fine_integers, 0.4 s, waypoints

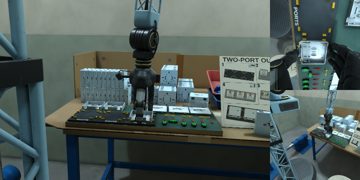R 559 -14 55, 5 4 -100, 93 36 6, 102, tips 0 -64 176, 30 61 179, 0 61 178, -30 61 178. Base. Camera -257 -421 339, 86 46 -21, 47 -88 1
55874,-1432,5494,17721,25734,956,10195,0,-6444,17591,3035,6082,17851,0,6082,17842,-3034,6111,17790,0,0,0

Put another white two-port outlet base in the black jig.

56037,-1002,7726,17722,25735,954,10211,0,-6444,17563,3034,6086,17847,0,6085,17838,-3034,6124,17773,4,0,0
